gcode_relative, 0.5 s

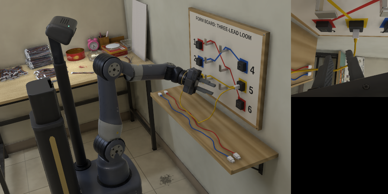R 532 -86 199, 53 -82 -21, 33 -4 94, 26. Base. Camera -173 -1193 844, 30 84 -45, 92 -38 -9

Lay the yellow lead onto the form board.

G91 G1 X-46.3 Y26.9 Z-29.7 A5.1 B16.5 C9.9 S25.9
